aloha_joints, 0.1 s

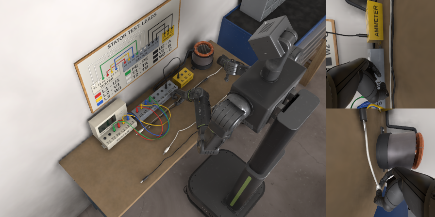R joints -10 28 -19 104 -29 -63 18, 428 -346 873, 7 -68 -73, 99 10 0, 2, tips 14 28 91, 16 47 92, 6 38 52, -9 35 47, -18 35 43. L joints 4 5 -44 91 -45 -68 14, 462 76 874, 29 63 -72, -91 41 0, 8, tips 15 -24 90, 15 -54 92, 5 -37 62, -8 -34 56, -18 -33 50. Torso joints 879. Base. Camera -181 824 2383, 37 -38 -85, -72 -70 1
[0.071, 0.080, -0.765, 1.597, -0.783, -1.186, 0.248, 0.11, 0.015, -0.024, 0.090, 0.015, -0.054, 0.092, 0.005, -0.037, 0.062, -0.008, -0.034, 0.056, -0.018, -0.033, 0.050, -0.169, 0.497, -0.332, 1.821, -0.514, -1.096, 0.319, 0.02, 0.014, 0.028, 0.091, 0.016, 0.047, 0.092, 0.006, 0.038, 0.052, -0.009, 0.035, 0.047, -0.018, 0.035, 0.043, 0.879, 0.000, 0.000, 0.000]

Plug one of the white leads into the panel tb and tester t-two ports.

[0.071, 0.080, -0.765, 1.597, -0.783, -1.187, 0.247, 0.11, 0.015, -0.024, 0.090, 0.014, -0.054, 0.092, 0.005, -0.037, 0.062, -0.009, -0.034, 0.055, -0.018, -0.033, 0.050, -0.160, 0.491, -0.353, 1.766, -0.540, -1.065, 0.360, 0.00, 0.016, 0.044, 0.081, 0.018, 0.033, 0.083, 0.006, 0.037, 0.053, -0.009, 0.035, 0.047, -0.018, 0.035, 0.043, 0.879, 0.000, 0.000, 0.000]
